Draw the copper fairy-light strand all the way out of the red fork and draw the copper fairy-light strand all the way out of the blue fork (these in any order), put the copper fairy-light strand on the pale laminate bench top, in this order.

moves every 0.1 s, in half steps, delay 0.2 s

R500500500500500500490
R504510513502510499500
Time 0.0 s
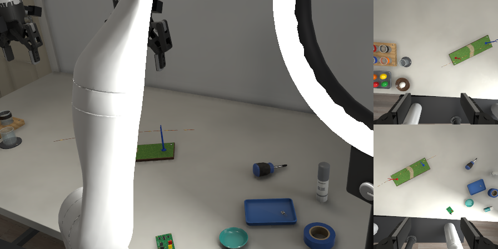C528 R468582466500600500589500454086e479506388 L385589514500600500589500454085e317506476

R509526533503524497481
R512544551505532496500
R514556565505536496471
R518564570505536496500
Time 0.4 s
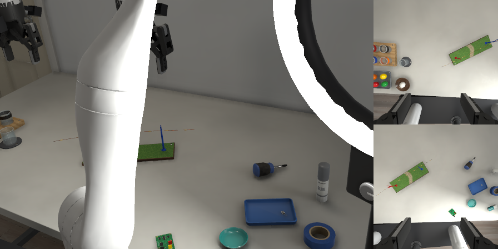C528 R470587472502600502581500441083e481507393 L385589514500600500589500454085e317506476

R518568572505536495477
R515568568507536494500
R515570568507534494490
R516572564507534494500
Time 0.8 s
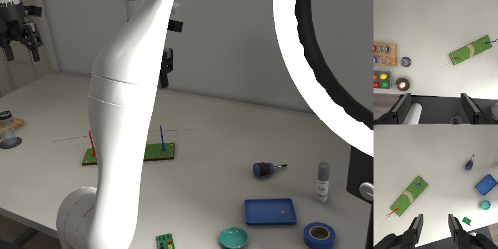C528 R474602488506600504561499421048e486513408 L385589514500600500589500454085e317506476

R516574564505536495495
R514578558504536493500
R513584552504536493500
R511586545504536493500
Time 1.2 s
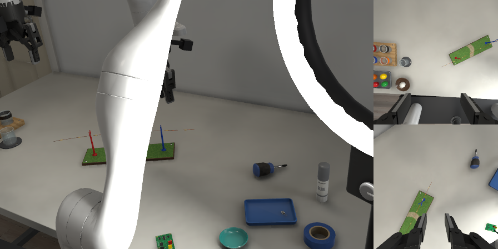C528 R477618501512599503538499407035e486520424 L385589514500600500589500454085e317506476

R510588537504536493500
R505584524504534493500
R503570512502534493500
R501550504503526495500
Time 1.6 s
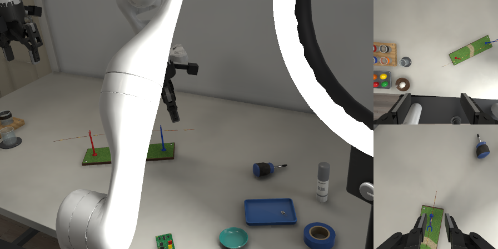C528 R479639509518598500508499400035e484529438 L385589514500600500589500454085e317506476

R501532502
R500514500
R500506500
hold
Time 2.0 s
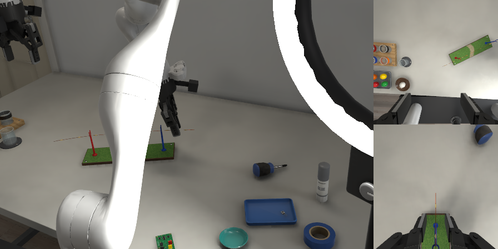C528 R480645510520598500499500400035e482532442 L385589514500600500589500454085e317506476

hold
R500500500500500500466
hold
hold
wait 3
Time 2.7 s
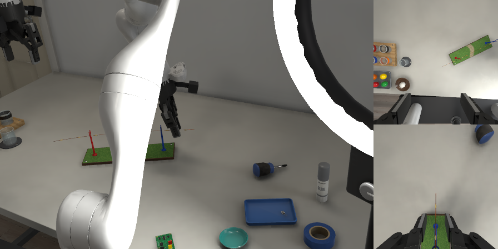C528 R479646510520598500499500400031e482532442 L385589514500600500589500454085e317506476

hold
hold
hold
hold
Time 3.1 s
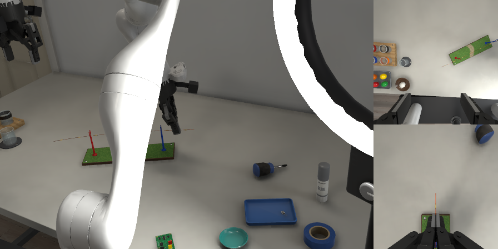C528 R479646510520598500499500400000e482532442 L385589514500600500589500454085e317506476

hold
R510500499
R525500499
R543500498
R556502499
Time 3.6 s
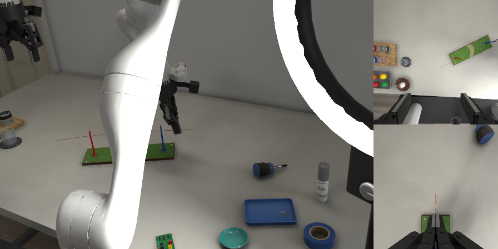C528 R482646510520598500499500400000e483532442 L385589514500600500589500454085e317506476

R570504499
R585504501
R594504500
R598504499
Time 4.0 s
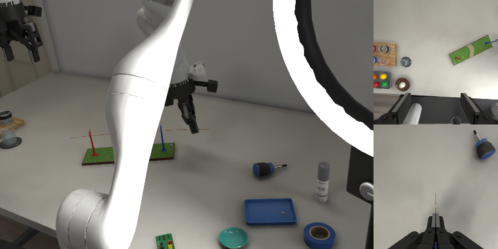C528 R500646510520598500499500400000e491533440 L385589514500600500589500454085e317506476

R598508499
R599508499e550524492
R598510499e550528492
R598510499e546528495
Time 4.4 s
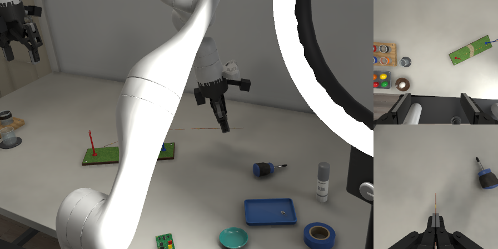C528 R519648510519598500499500400000e501537438 L385589514500600500589500454085e317506476

R597514497e545532498
R599514497e543534498
R598518499e542540501
R596518500e540544503
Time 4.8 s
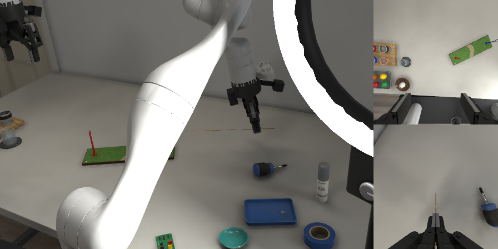C528 R541650509519598500499500400000e511544437 L385589514500600500589500454085e316506476

R591520499e538546504
R585520499e535546505
R569522501e529542506
R556522499e523538506
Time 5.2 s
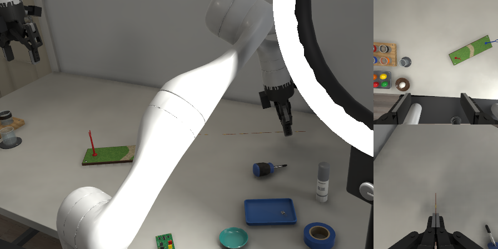C528 R562655509519598500499500400000e520555438 L385589514500600500589500454085e316506476

R539522499
R523518502
R511510501
R504504499499500498500
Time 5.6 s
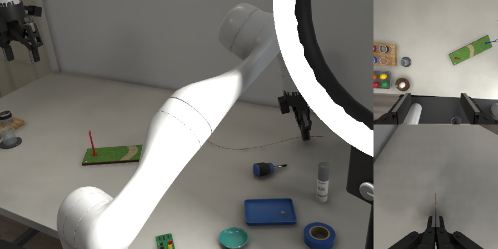C528 R570659509519598500499500400000e524562439 L385589514500600500589500454085e317506476

R500500500
hold
hold
hold
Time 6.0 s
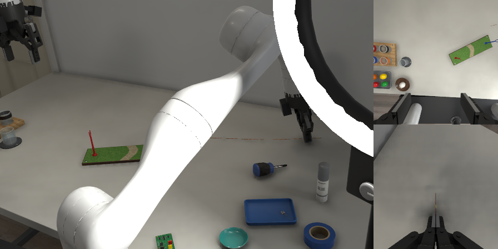C528 R570660509520598500499500400000e524562439 L385589514500600500589500454085e317506476

hold
R500500500500500500524
hold
hold
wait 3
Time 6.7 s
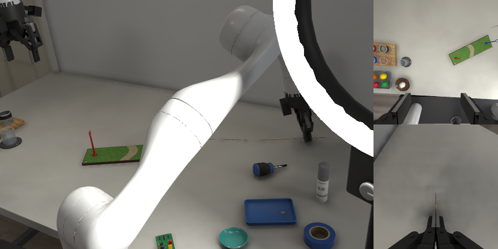C528 R570660509520598500499500400004e524562439 L385589514500600500589500454085e317506476

hold
hold
R500494500500500500510
R496474501
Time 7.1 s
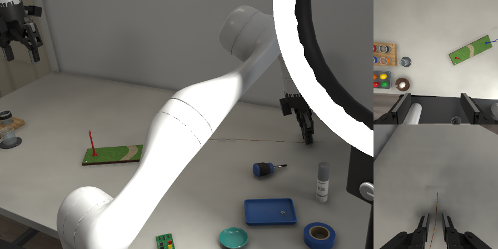C528 R570660509520598500499500400024e524562439 L385589514500600500589500454085e317506476

R490448501500500500540
R482420501
R480406502500500500540
R482404501500500500540
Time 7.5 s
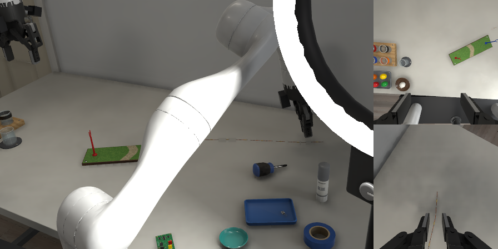C528 R568649509520598500499500400032e522557438 L385589514500600500589500454085e317506476

R484420501500500500540
R490460501
R496490501
hold
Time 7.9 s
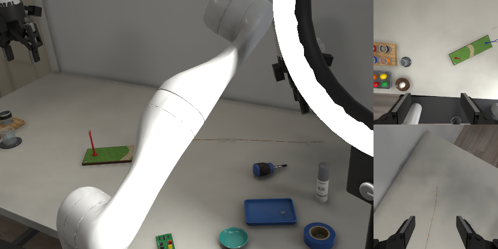C528 R565632509520598500500501400086e517550437 L385589514500600500589500454085e317506476

hold
hold
hold
hold
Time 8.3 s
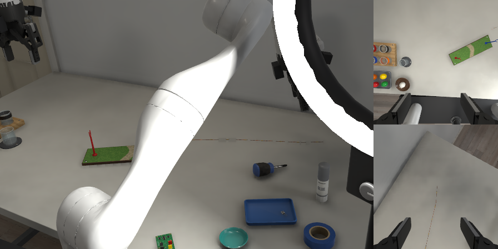C528 R565633509520598500500500400086e517551437 L385589514500600500589500454085e317506476

hold
hold
hold
hold
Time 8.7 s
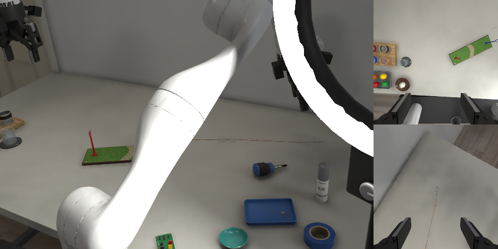C528 R565633509520598500499500400086e517551437 L385589514500600500589500454085e317506476

hold
hold
hold
hold
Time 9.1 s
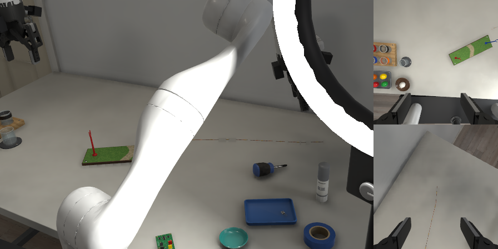C528 R565633509520598500499500400086e517551437 L385589514500600500589500454085e317506476

done
